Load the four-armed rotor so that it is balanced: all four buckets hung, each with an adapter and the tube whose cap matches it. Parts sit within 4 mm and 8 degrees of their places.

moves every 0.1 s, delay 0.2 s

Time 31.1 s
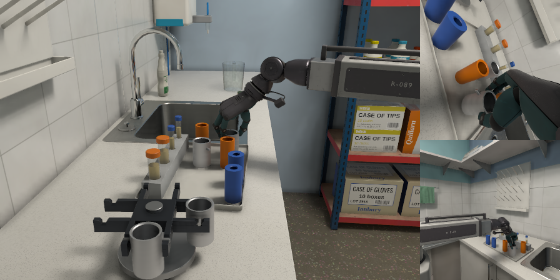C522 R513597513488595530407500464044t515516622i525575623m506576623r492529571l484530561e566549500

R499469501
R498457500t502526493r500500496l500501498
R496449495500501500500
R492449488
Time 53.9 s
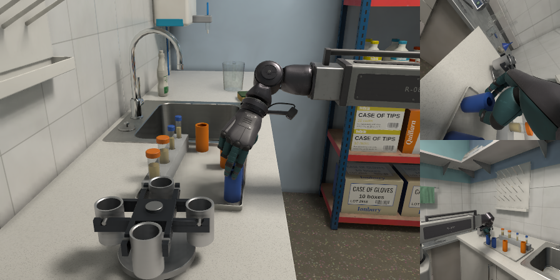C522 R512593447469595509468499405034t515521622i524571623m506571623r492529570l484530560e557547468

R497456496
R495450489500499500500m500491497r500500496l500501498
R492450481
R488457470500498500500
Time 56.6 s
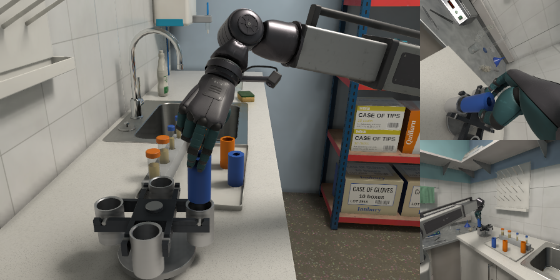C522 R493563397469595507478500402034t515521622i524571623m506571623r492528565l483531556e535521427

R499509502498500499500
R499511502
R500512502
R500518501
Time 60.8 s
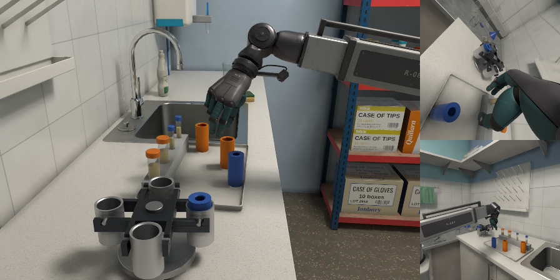C522 R506573466472595514451498413050t515515622i524580623m506580623r491531578l482532570e554530479

R507517548501506500500
R506523540501505500500
R504524525501503499500
R501520511
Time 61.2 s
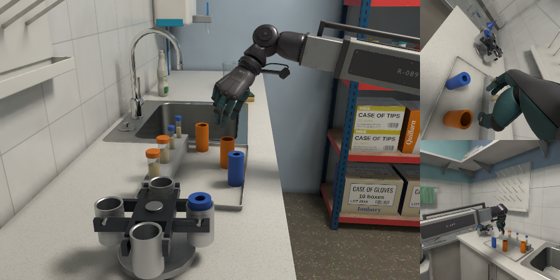C522 R509576487473595517444498417050t515515622i524580623m506580623r491531578l482532570e559533495

R500512502
hold
R499500500
hold
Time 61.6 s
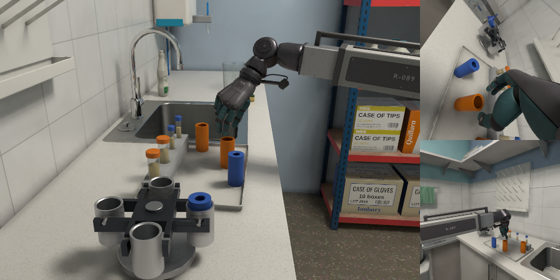C522 R511585494474595518441499419050t515515622i524580623m506580623r491531578l482532570e560539500

hold
hold
R499501499
hold
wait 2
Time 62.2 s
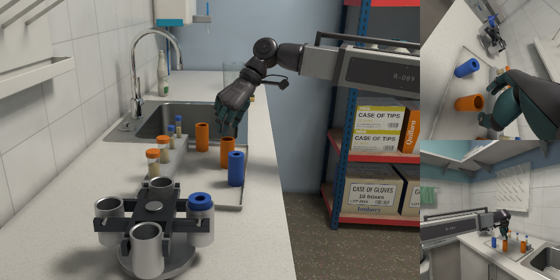C522 R511585494474595518441500419050t515515622i524580623m506580623r491531578l482532570e560539500

R499510500500501501500
R498519500
R498522500
R499519500
R499512500
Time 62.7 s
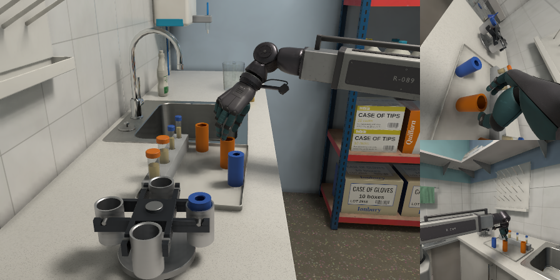C522 R510589494473595519441499420050t515515622i524580623m506580623r491531578l482532570e560543499

hold
hold
R500500500t500502500i500498500m500498500
Rt500505500i500495500m500494500
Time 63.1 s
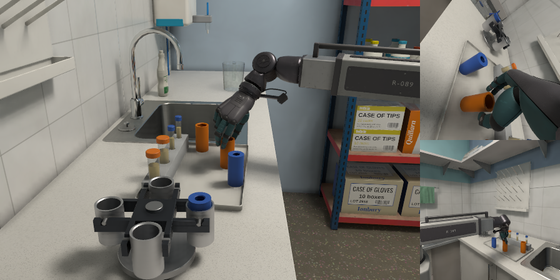C522 R510594494473595519441499420050t515515622i524580623m506580623r491531578l482532570e560547499

Rt500508500i500492500m500491500
Rt500510500i500493500m500494500
Ri500494500m500494500
Rt500500499i500498500m500497499
Rt501508498i499494499m500493498r500499497l501499499
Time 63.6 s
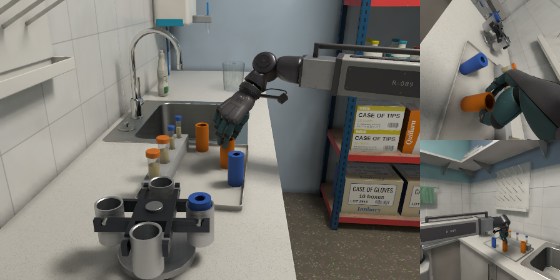C522 R510594494473595519441499420037t515521622i524573623m506573623r491531578l482532570e560547499

Rt502516495i499491498m500490496r500499496l501499496
Rt502520494i499491498r500499496l502499496
Rt502521494i499490498m499489497r500499496l502499496
Rr500499496l502500496
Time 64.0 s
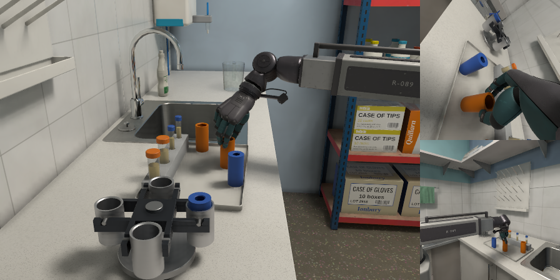C522 R510594494473595519441499420035t515521622i524571623m506571623r492531576l482532568e560547499

Rt501519495r500499496l501499496
Rr500499496l501499496
R499499500r500499496l500499496
R499492500r500499496
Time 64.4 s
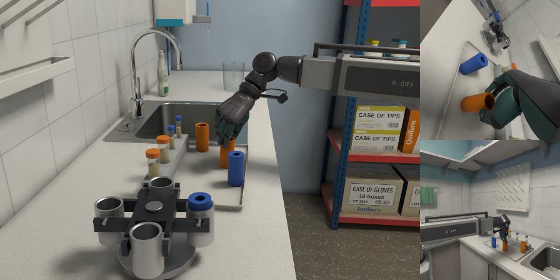C522 R510594494473595519441499420034t515522622i524571623m506571623r492529571l484530562e560547499

R499482500r500499496l500501498
R499469499r500500496
R498458496
R495451488500499500500
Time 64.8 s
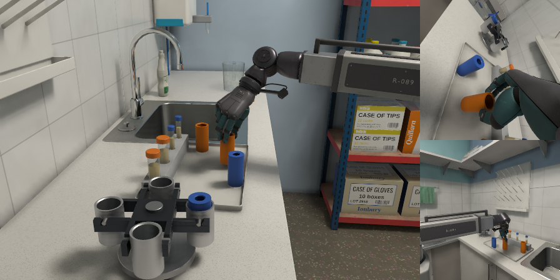C522 R510589494473595519441499420034t515522622i524571623m506571623r492528567l483530558e560544499

R492451480500497500500r500500497l500500499
R488458469500496500500
R486467460500495500500
R484478454500495500500
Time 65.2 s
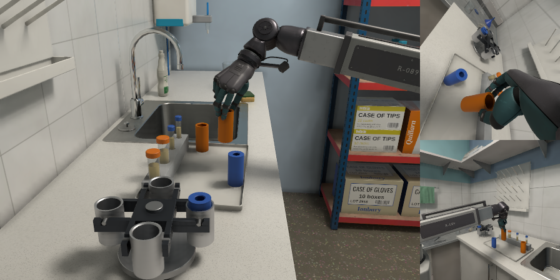C522 R508569488473594518443499418034t515522622i524571623m506571623r492528565l483531557e558529496

R483486450499494500500
R482494448499493500500
R482498447499493500500
R482500447500494500500
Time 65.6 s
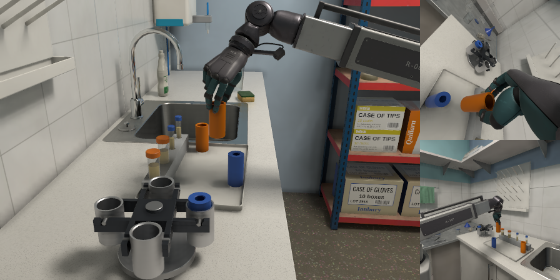C522 R502561468472595516449500414034t515522622i524571623m506571623r492528564l483531556e551520482

R482501448500494500500
R482501448499494500500
R482500447499494500500
R482500447499493500500t500520495m501489497r500501498l501500501
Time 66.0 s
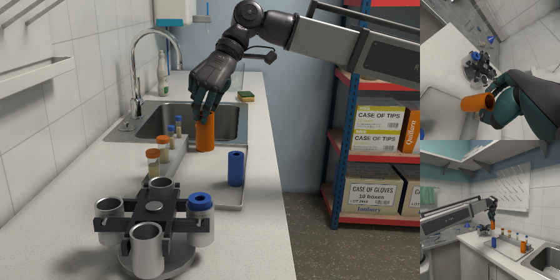C522 R494560445471595514457500410034t515522622i524571623m506571623r492528564l483531556e543519465

R482500448499493500500
R482500449499494500500
R482500448499494501500
R483500448499494501500
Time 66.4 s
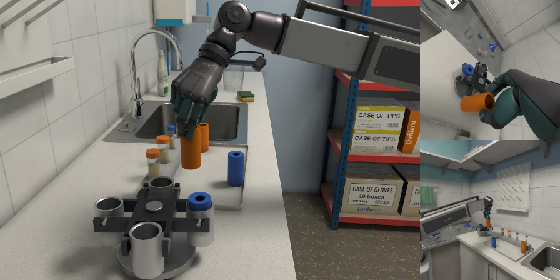C522 R487560423470595511466500406034t515522622i524571623m507571623r492529564l483531556e533519449

R483500448499494500500
R482500449500494500500
R482501448500493500500
R483503451499494500500
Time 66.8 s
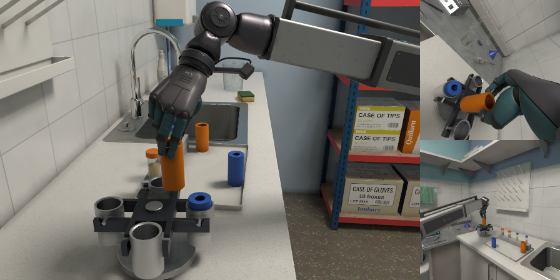C522 R480560401470595508474500403034t514522622i524571623m507571623r492529564l483531556e524518431

R485504455499494500500
R489505467
R493506480499497501500t502520494
R496505492
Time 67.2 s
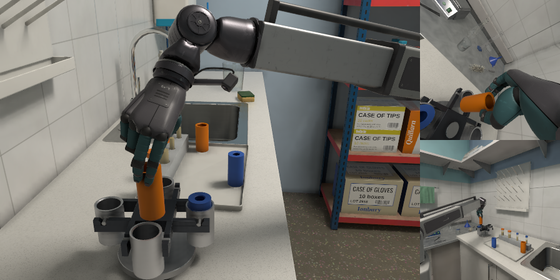C522 R473562380469595506482500402034t514522622i524571623m507571623r492529564l483531556e515519414

hold
hold
hold
hold
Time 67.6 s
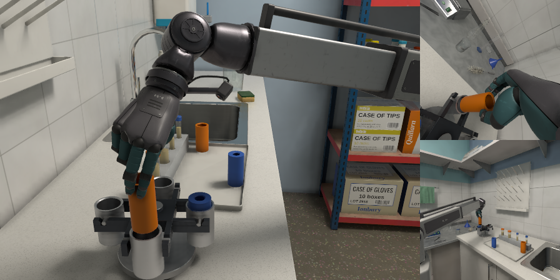C522 R472564376468595505484500401034t515522622i524571623m507571623r492529564l483531556e512521409

hold
R501499503
Rt503520494i498489498m499488496
R500499502
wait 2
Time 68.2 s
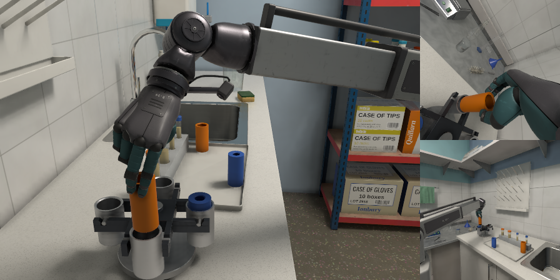C522 R472563377468595505484499401034t515522622i524571623m507571623r492529564l483531556e513521410

R500504501
R500508501
R500511501
R500512501
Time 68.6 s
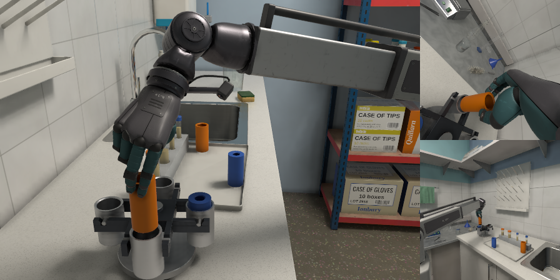C522 R472564377468595505484499401034t516522622i524571623m506571623r492529564l483531556e513521410

R500518501
R499525501
R500529501
R500527501
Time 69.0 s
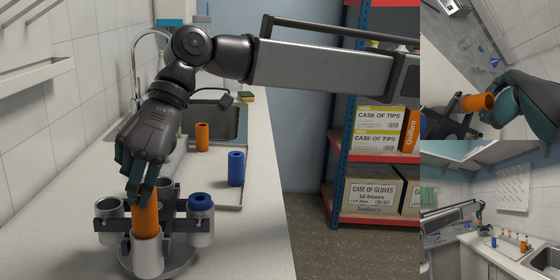C522 R472570377468595505484499401034t516522622i524571623m506571623r492529564l483531556e513526410

R500521501
R500514501t500520494
R500507502
hold
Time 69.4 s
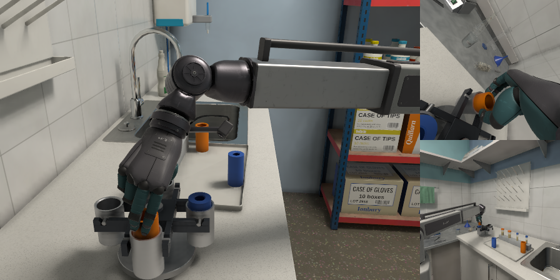C522 R472581377468595505484499401034t516522622i524571623m506571623r492529564l483531556e513536410

hold
hold
R499500501t500510498i499495500m500494499r500500499
R500501501t499500500i500499500m500499500r500500501l501500500
Rt500499500i500501500m500501500r499500500l500500499
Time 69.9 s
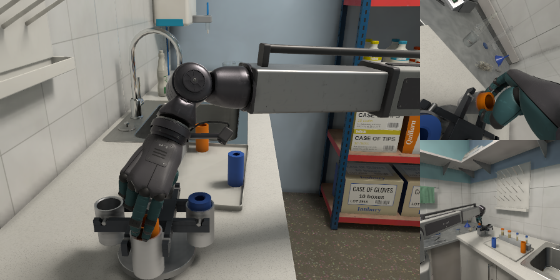C522 R472583377468595505484499401034t516522622i524571623m506571623r492529564l483531556e513537410

R500500501r500500499l499500500
Rt500499500i500501500m500501500r500500499l500500501
Ri500501500l500500501
Rt500495500i500505500m500505500r500500501
